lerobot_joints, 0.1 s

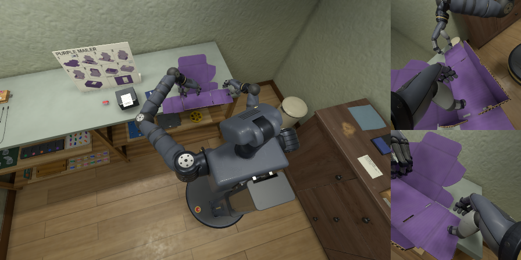R joints 21 -2 11 113 -154 85 172, 579 -180 841, 22 36 -90, 95 14 29, 41, tips 15 19 125, 21 75 125, 4 75 125, -12 75 122, -27 78 109. L joints 78 29 -72 77 103 -74 -48, 576 66 878, -1 1 -100, 1 100 1, 62, tips 15 -8 124, 21 -85 126, 4 -85 125, -13 -86 122, -27 -88 109. Torso joints 589. Base. Camera -113 254 1810, 42 -14 -90, -27 -96 2
{"right_j1.pos": 20.8, "right_j2.pos": -1.7, "right_j3.pos": 11.2, "right_j4.pos": 112.6, "right_j5.pos": -153.5, "right_j6.pos": 84.7, "right_j7.pos": 172.5, "right_grip.pos": 43, "right_thumb_x.pos": 15.1, "right_thumb_y.pos": 18.9, "right_thumb_z.pos": 124.7, "right_index_x.pos": 20.9, "right_index_y.pos": 74.6, "right_index_z.pos": 125.1, "right_middle_x.pos": 3.9, "right_middle_y.pos": 75.2, "right_middle_z.pos": 125.1, "right_ring_x.pos": -12.4, "right_ring_y.pos": 75.5, "right_ring_z.pos": 122.0, "right_little_x.pos": -27.5, "right_little_y.pos": 77.9, "right_little_z.pos": 109.4, "left_j1.pos": 77.7, "left_j2.pos": 29.4, "left_j3.pos": -72.3, "left_j4.pos": 76.7, "left_j5.pos": 103.4, "left_j6.pos": -73.6, "left_j7.pos": -47.8, "left_grip.pos": 64, "left_thumb_x.pos": 14.9, "left_thumb_y.pos": -8.2, "left_thumb_z.pos": 124.0, "left_index_x.pos": 21.4, "left_index_y.pos": -84.9, "left_index_z.pos": 125.6, "left_middle_x.pos": 3.8, "left_middle_y.pos": -85.2, "left_middle_z.pos": 125.1, "left_ring_x.pos": -12.6, "left_ring_y.pos": -85.6, "left_ring_z.pos": 121.5, "left_little_x.pos": -27.4, "left_little_y.pos": -88.2, "left_little_z.pos": 109.4, "t1.pos": 588.7, "forward.pos": 0.0, "left.pos": 0.0, "turn_left.pos": 0.0}

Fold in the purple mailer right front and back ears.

{"right_j1.pos": 19.9, "right_j2.pos": -8.3, "right_j3.pos": 15.4, "right_j4.pos": 113.8, "right_j5.pos": -159.2, "right_j6.pos": 82.4, "right_j7.pos": 172.5, "right_grip.pos": 43, "right_thumb_x.pos": 15.2, "right_thumb_y.pos": 18.7, "right_thumb_z.pos": 124.7, "right_index_x.pos": 20.9, "right_index_y.pos": 74.8, "right_index_z.pos": 125.1, "right_middle_x.pos": 4.0, "right_middle_y.pos": 75.0, "right_middle_z.pos": 125.1, "right_ring_x.pos": -12.4, "right_ring_y.pos": 75.8, "right_ring_z.pos": 122.0, "right_little_x.pos": -27.6, "right_little_y.pos": 77.7, "right_little_z.pos": 109.4, "left_j1.pos": 74.2, "left_j2.pos": 28.4, "left_j3.pos": -73.7, "left_j4.pos": 75.3, "left_j5.pos": 101.7, "left_j6.pos": -70.8, "left_j7.pos": -51.0, "left_grip.pos": 64, "left_thumb_x.pos": 14.9, "left_thumb_y.pos": -8.2, "left_thumb_z.pos": 124.0, "left_index_x.pos": 21.3, "left_index_y.pos": -85.1, "left_index_z.pos": 125.6, "left_middle_x.pos": 3.8, "left_middle_y.pos": -85.4, "left_middle_z.pos": 125.2, "left_ring_x.pos": -12.6, "left_ring_y.pos": -85.8, "left_ring_z.pos": 121.5, "left_little_x.pos": -27.3, "left_little_y.pos": -87.6, "left_little_z.pos": 109.4, "t1.pos": 589.4, "forward.pos": 0.0, "left.pos": 0.0, "turn_left.pos": 0.0}
